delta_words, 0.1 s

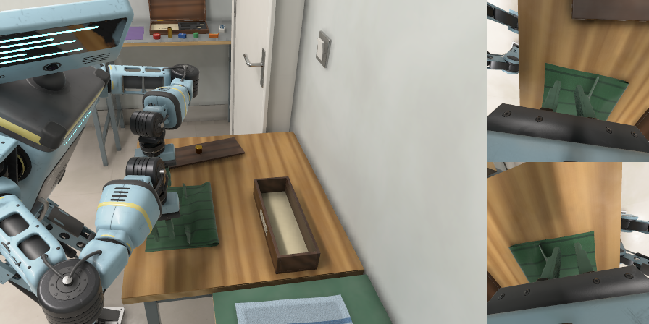R -181 747 699, 11 99 1, -98 11 -16, 27. L -221 742 910, 11 99 2, 98 -11 16, 28. Base. Camera 787, 2 59 81, 100 -3 0

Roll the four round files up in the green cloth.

R left 21 down 23 near 3 tipnear 1 tipleft 6 L left 23 down 22 near 4 tipnear 1 tipleft 6 B500500500
